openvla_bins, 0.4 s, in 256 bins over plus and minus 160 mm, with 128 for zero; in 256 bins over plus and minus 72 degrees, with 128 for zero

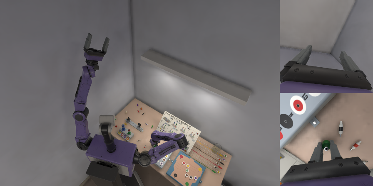R 150 538 1625, 1 68 73, -93 28 -25, 26. L -219 -293 849, 40 -80 -46, 70 -6 71, 94. Base. Camera 1577, -1 -68 -73

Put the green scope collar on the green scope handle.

106 104 118 128 115 114 4 128 128 128 128 128 128 255 128 128 128
